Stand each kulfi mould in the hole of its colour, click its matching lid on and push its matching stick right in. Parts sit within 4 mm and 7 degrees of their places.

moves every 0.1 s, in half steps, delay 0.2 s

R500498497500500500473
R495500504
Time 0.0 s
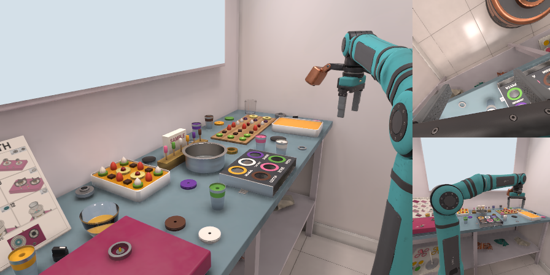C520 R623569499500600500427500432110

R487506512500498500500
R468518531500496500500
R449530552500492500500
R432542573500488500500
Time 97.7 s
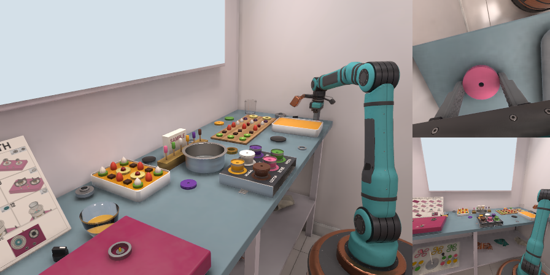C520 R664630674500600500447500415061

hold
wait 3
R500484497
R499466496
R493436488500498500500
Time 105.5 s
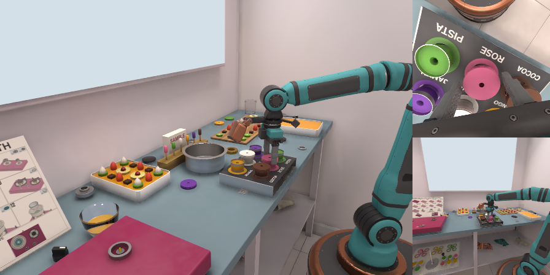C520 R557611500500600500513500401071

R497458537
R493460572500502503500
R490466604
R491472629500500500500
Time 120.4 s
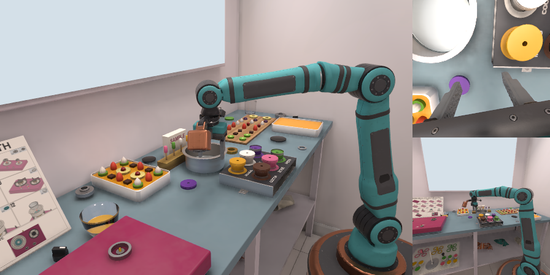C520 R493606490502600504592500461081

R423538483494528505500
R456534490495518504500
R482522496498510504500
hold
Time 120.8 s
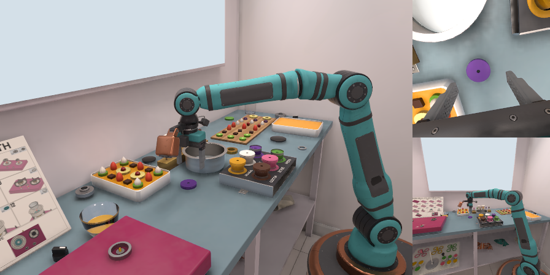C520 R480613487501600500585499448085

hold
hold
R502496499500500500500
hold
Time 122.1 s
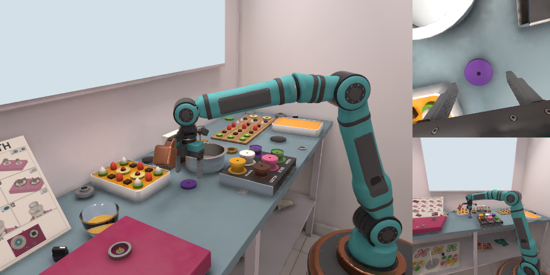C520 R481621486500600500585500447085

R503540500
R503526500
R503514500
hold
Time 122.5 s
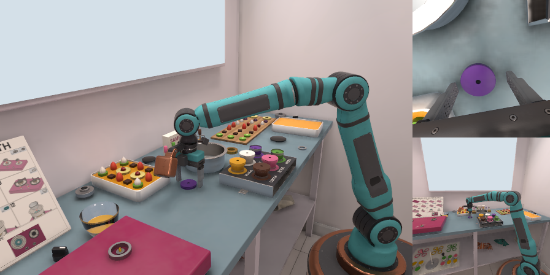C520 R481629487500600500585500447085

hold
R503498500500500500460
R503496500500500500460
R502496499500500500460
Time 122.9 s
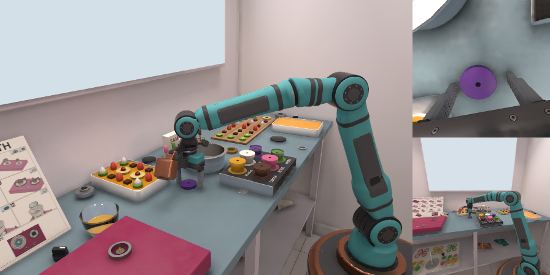C520 R481630487500600500585500447080

R502496499500500500460
R502496499500500500490
R503496500500500500490
R503496500500500500490
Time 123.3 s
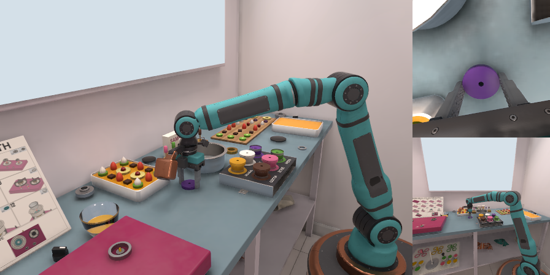C520 R481630487500600500585500447060

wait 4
R503486500
R504470499
R506440501
R510412503
R521388512
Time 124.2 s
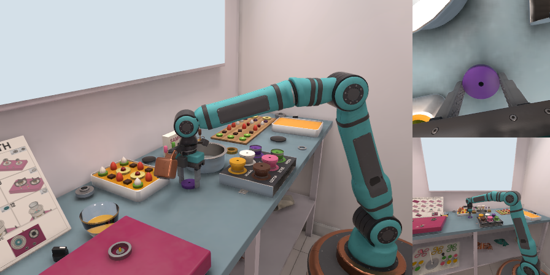C520 R481626487500600500585500447060

R534376522
R556380536
R574394550
R594418560
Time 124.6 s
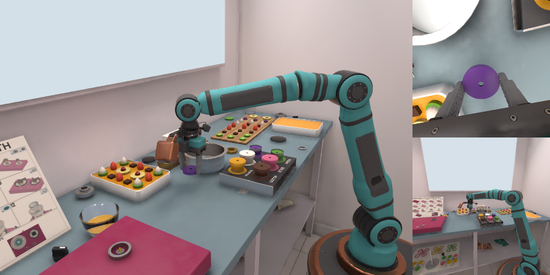C520 R485608489500600500585500447060

R605440569
R613464576
R617480578
R620494578
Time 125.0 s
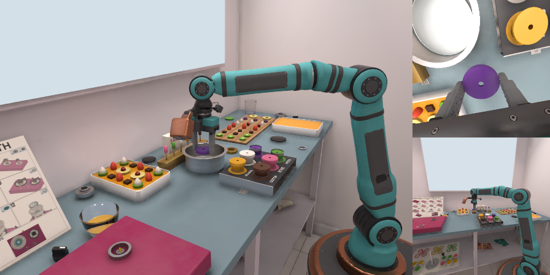C520 R499598498500600500585500447060

R620504578
R620510578
R621512580
R621512580
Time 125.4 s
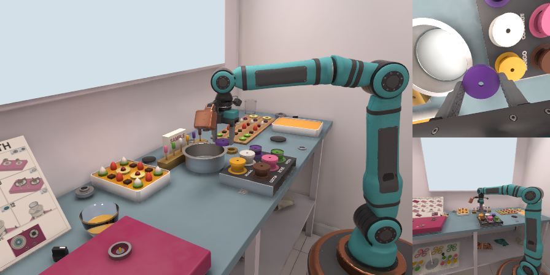C520 R520598512500600500585500447060

R619514576
R609520571
R596528563
R569532546
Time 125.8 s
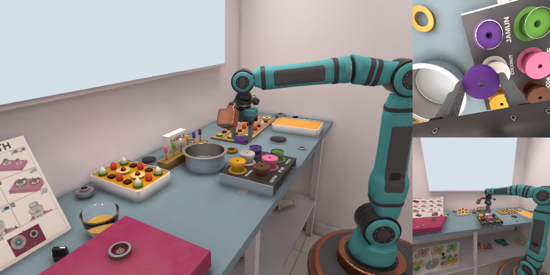C520 R537600523500600500585500447060

R543532528
R521522512
hold
hold
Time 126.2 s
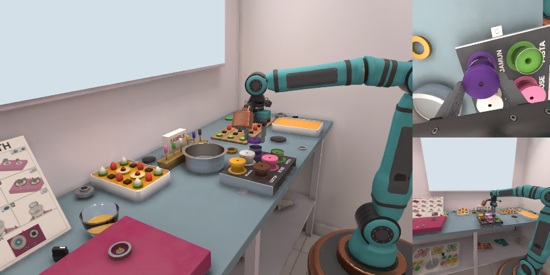C520 R548606530500600500585500447060

hold
R503506500
R501516502
R501524502
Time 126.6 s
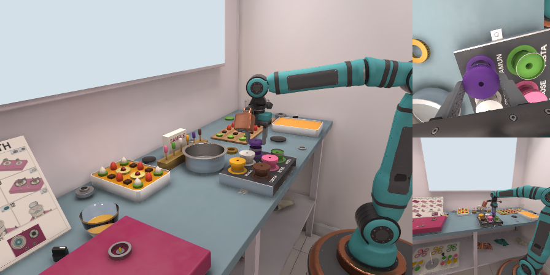C520 R548607531500600500585500447060

R502528499
R502528499
R502528499
R501532502
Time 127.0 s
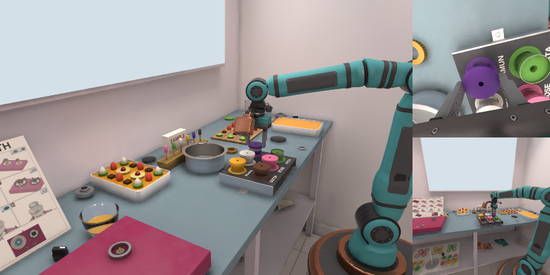C520 R548610531501600500585499447060

R503528500
R503528500
hold
R503528500500500500500
hold
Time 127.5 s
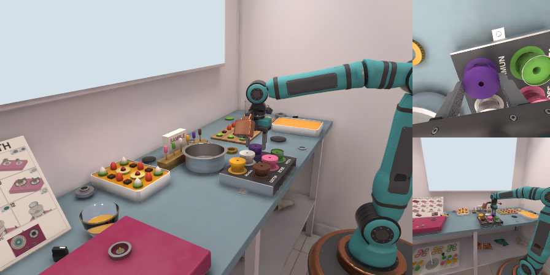C520 R548612531500600500585500447060

hold
R503514500
R503502500500500500511
R503498500
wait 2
R502492499
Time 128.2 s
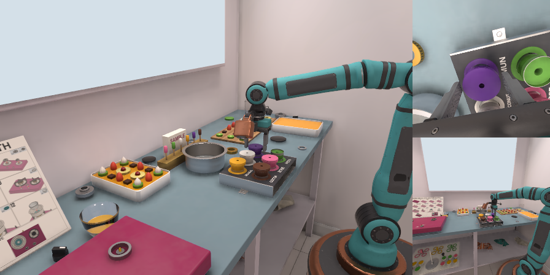C520 R548613531500600500585500447071

R502484499
R502472503
R507458512
R511448529
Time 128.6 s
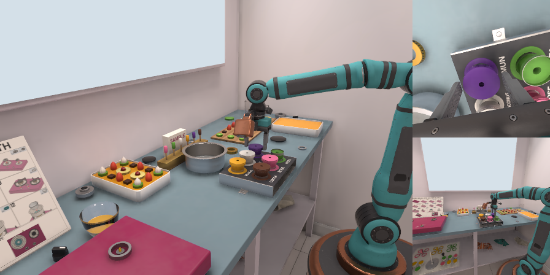C520 R548611531500600500585500447071

R517446560
R521448589502498499500
R517458617503494498500
R509472633506488495500
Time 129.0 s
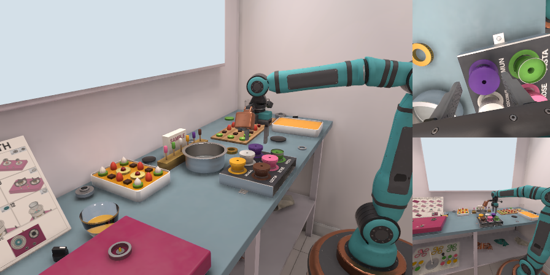C520 R550603539500600500585500447071

R499484643509484496500
R488496646511478494509
R482502647512476496500
R477508647512472496500
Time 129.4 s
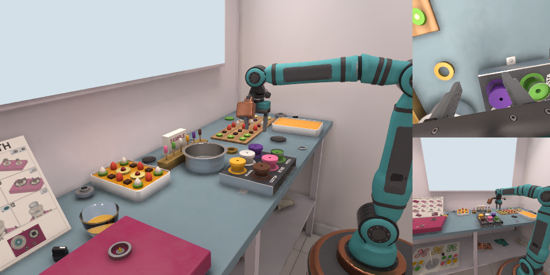C520 R551599557502600503588500453071

R474510646514472495500
R470512644514470495500
R470512644514470495500
R471512646513470498500
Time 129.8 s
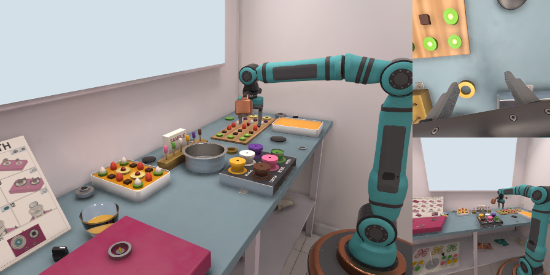C520 R547601581503600509594500466080

R474510646513470498500
R475508645512472499500
R477506647512472499500
R479504647512472499500
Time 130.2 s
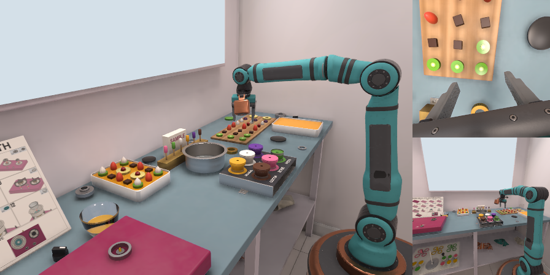C520 R543603604503599515598500482080

R482502647510472500500
R484500646510474500500
R487498647508476501500
R488496646508476501500
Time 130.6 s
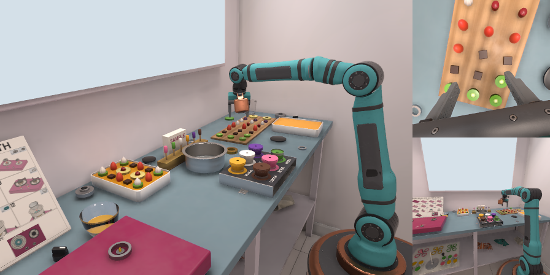C520 R540603628500598521600500498080

R491494646507478500500
R494494646507478500500
R493500645506482501500
R494506644506484501500
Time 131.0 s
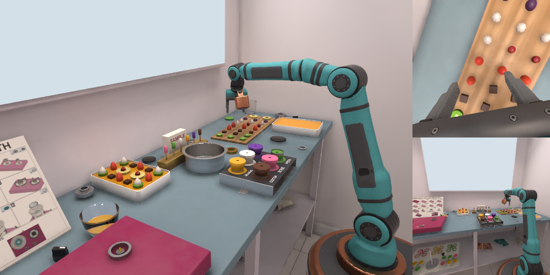C520 R538603655497597524599500513080

R493516642504488502500
R492524640503492500500
R490540634501498502500
R489554627500504500500
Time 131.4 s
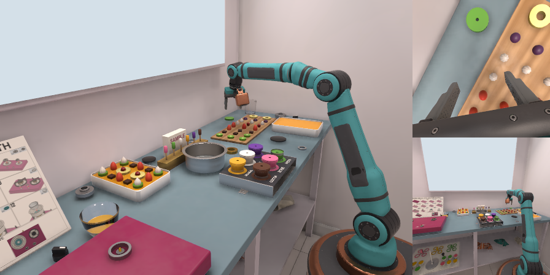C520 R537605678495597525598500520080

R490564614499510498500
R491566599497512500500
R493556572497510500500
R496540545500508500500
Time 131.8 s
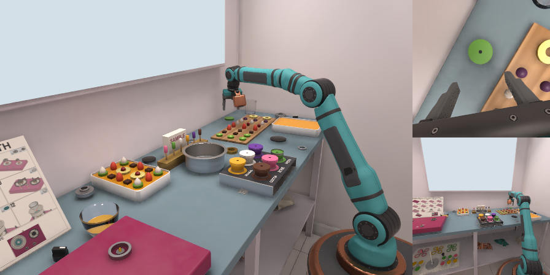C520 R535613696496597524598500518080

R498520521
hold
R501500502
R500500500500500500500
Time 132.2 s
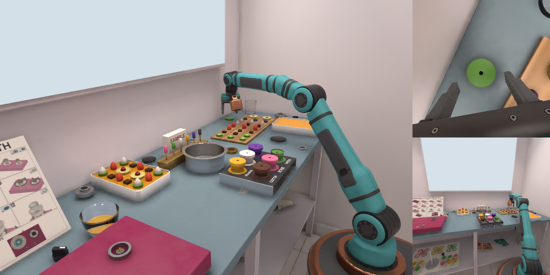C520 R535620704497597524599500514080

hold
hold
R503504500
R506512505
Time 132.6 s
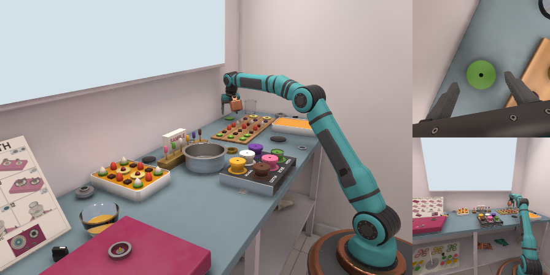C520 R535621704497597524599500514080

R507530510
R504542512
R500542510
R500534507
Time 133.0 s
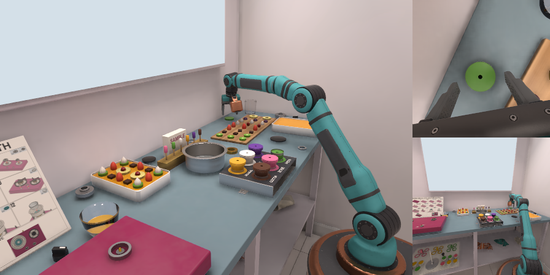C520 R535624705497597524599500514080

R500520503
hold
hold
R500496497500500500460
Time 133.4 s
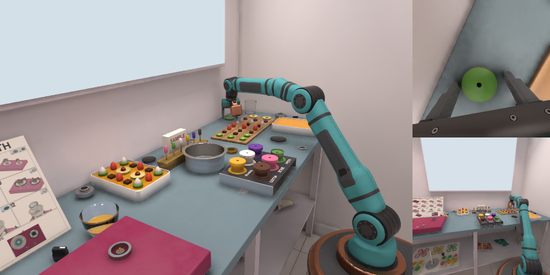C520 R535629707497597524599500514080

R500496497500500500460
R502496499500500500460
R502496499500500500490
R502496499500500500490
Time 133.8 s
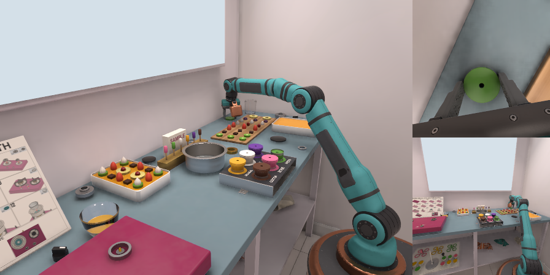C520 R535630707497597524599500514060

R500496497500500500490
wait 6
R499496496
hold
hold
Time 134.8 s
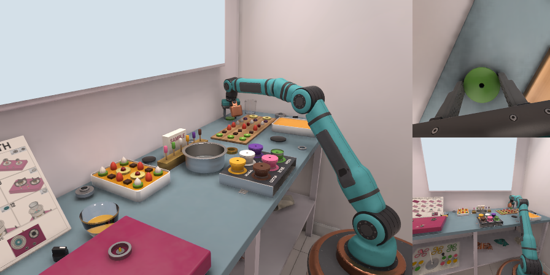C520 R535629707497597524599500514060

hold
hold
R499484496
R501470492
R504442475
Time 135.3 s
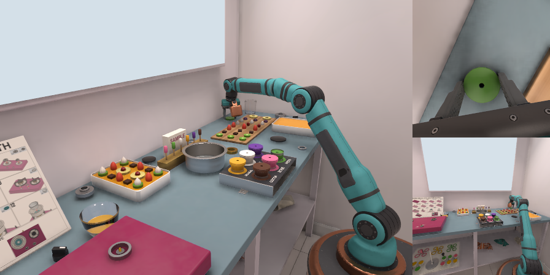C520 R535629707497597524599500514060

R510422456
R514416425
R520422399
R523438376
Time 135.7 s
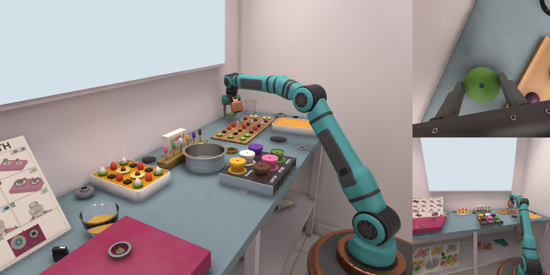C520 R537618699497597524599500514060

R525454365
R525470359
R527480358
R527484355
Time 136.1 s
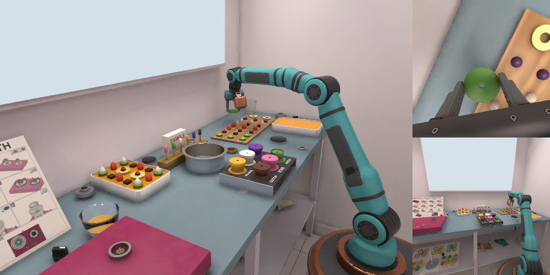C520 R540611681497597524599500513060

R527486355
R527488355
R527488355
R530490356
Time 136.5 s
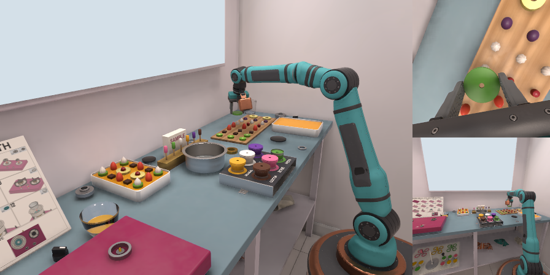C520 R543609658497597524599500513060

R530488356
R530490356
R529488357
R527488355
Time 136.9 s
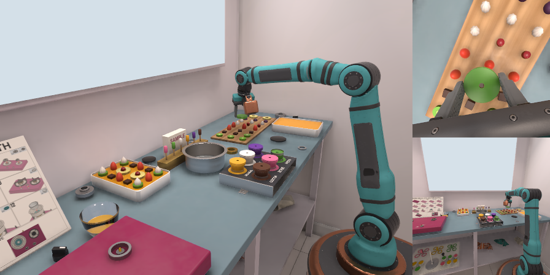C520 R548607632497597524599500514060

R529488357
R529490357
R529490357
R529490357
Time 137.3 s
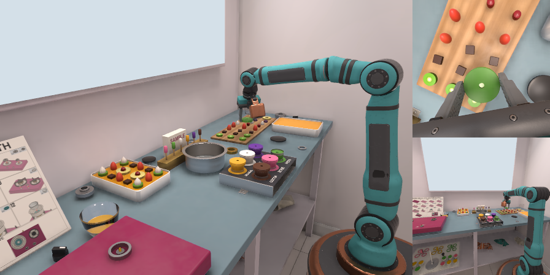C520 R552606608497597524599500513060

R529488357
R529488357
R529490357
R530490356
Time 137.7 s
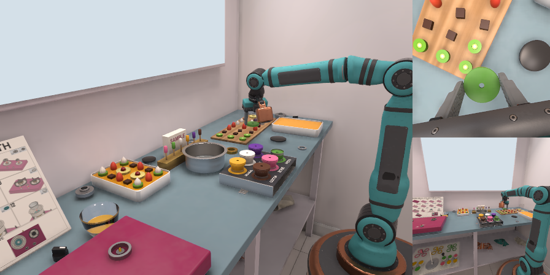C520 R556604585497597524599500513060

R529490357
R529488357
R529488357
R529488357
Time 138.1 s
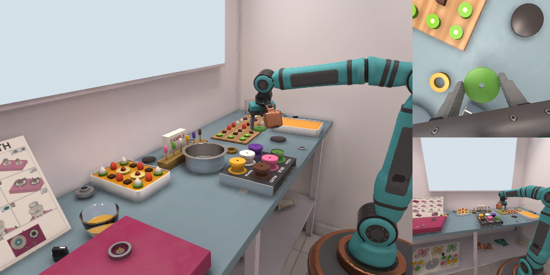C520 R560603562497597525599500513060

R529490357
R529490357
R530490359
R527498365
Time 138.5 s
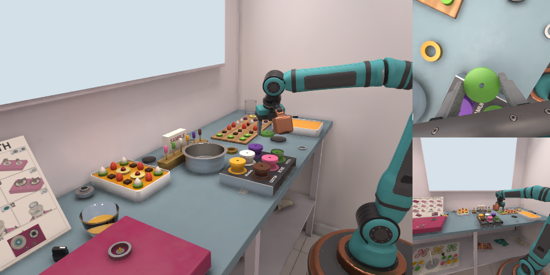C520 R564602542497597525599500513060

R524506381
R517518413
R510522446
R505520474
